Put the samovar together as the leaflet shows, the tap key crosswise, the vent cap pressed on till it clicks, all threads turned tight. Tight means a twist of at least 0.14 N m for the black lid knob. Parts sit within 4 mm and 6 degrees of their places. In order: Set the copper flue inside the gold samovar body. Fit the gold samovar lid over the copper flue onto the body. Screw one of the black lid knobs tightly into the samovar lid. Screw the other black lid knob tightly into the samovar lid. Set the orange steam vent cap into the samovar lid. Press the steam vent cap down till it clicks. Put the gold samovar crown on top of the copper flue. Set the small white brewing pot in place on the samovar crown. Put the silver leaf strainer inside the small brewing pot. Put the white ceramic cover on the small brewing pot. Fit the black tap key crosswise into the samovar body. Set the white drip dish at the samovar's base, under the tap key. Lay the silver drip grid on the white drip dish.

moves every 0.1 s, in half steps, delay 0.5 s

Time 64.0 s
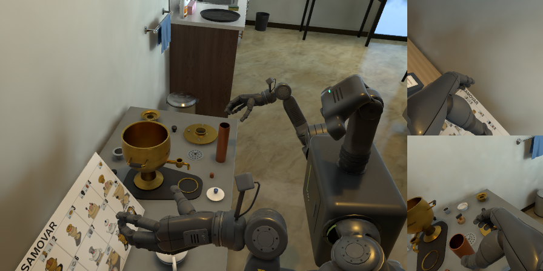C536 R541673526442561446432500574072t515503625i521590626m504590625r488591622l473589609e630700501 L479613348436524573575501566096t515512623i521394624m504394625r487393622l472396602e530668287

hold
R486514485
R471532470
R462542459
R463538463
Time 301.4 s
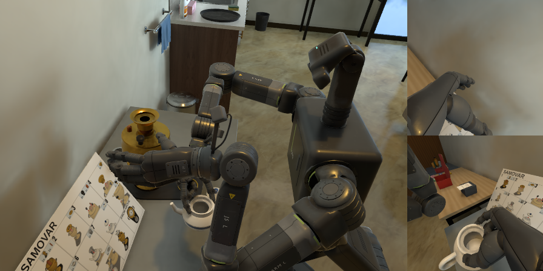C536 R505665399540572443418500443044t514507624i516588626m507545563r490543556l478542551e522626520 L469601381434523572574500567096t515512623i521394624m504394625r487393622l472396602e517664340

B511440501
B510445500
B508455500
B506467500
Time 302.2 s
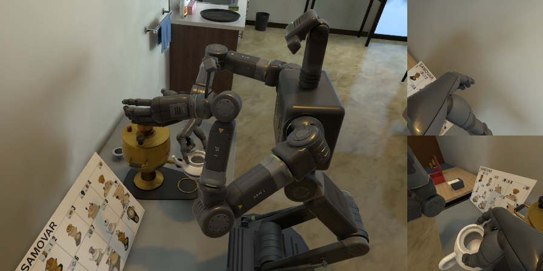C536 R501665450540571442418500443044t515507625i515588626m507545563r490543556l478542551e518625568 L465600432434524572574501567096t515512623i521394624m504394625r487393622l472396602e514664389

hold
hold
hold
hold
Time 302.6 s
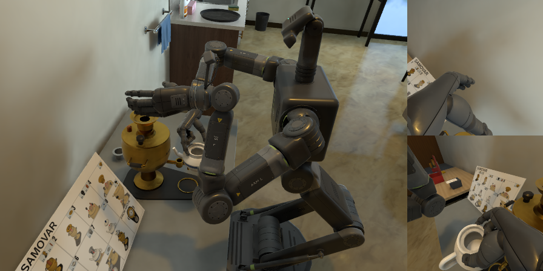C536 R501665454540572443418500443044t515507625i515588626m507545563r490543556l478542551e517625573 L465600436434524572574501568096t515512623i521394624m504394625r487393622l472396602e514664394

hold
hold
hold
hold
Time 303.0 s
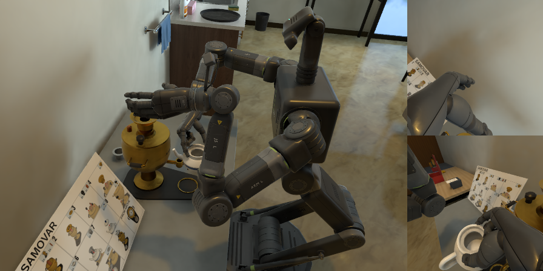C536 R501665454540571443418500443044t515507625i515588626m507545563r490543556l478542551e518625573 L465601436434524572574501567096t515512623i521394624m504394625r487393622l472396602e514664394

R493466507
R486432511
R474402513
R471394516
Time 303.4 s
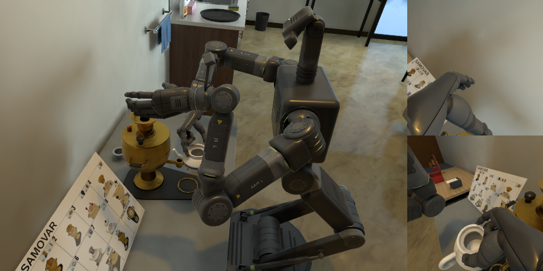C536 R501665454540572443418500443044t515507625i515588626m507545563r490543556l478542551e518625573 L465601436434524572574500567096t515512623i521394624m504394625r487393622l472396602e514664394

R463388520
R458388523e504466497
R448394527e503468495
R441402530e500474490
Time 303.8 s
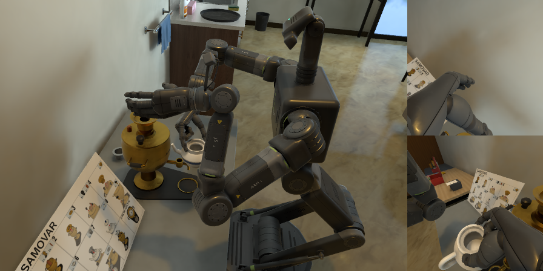C536 R499655456540572443418500443044t515507625i515588626m507545563r490543556l478542551e518621574 L465601436434524572574501567096t515512623i521394624m504394625r487393622l472396602e514664394

R430414535e497484486
R418432539e491494477
R407454545e489502474
R400474549e485510468
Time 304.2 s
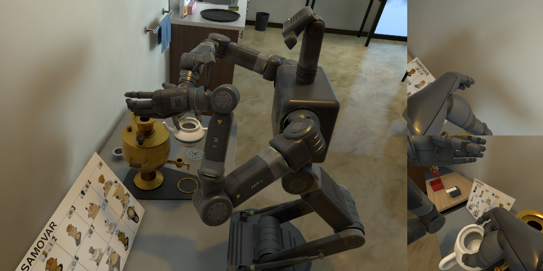C536 R490635459540572443418500443044t515507625i515588626m507545563r490543556l478542551e519615574 L465601436434524572574501567096t515512623i521394624m504394625r487393622l472396602e514664394

R406494548e485512466
R411502543e487512464
R426504538e486508462
R443504530e489506466
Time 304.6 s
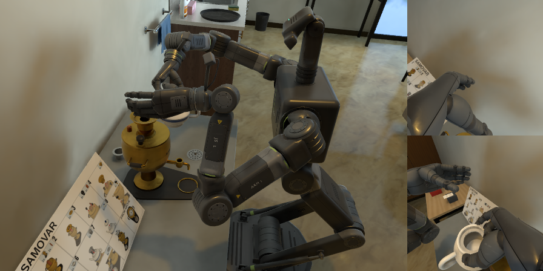C536 R475622466540572443418500443044t515507625i515588626m507545563r490543556l478542551e518613570 L465600436434524572574501567096t515512623i521394624m504394625r487393622l472396602e514664394

R467500519e493500477
R487500509
hold
hold
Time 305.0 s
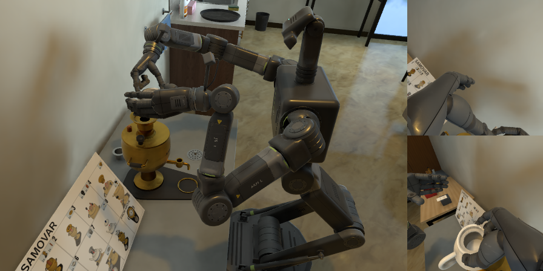C536 R458622474541571443418500442044t515507625i515588626m507545563r490543556l478542551e515615563 L465601436434524572574500567096t515512623i521394624m504394625r487393622l472396602e514664394

hold
R504508499500500502500
R505518497503500504500
R505524497503500504500
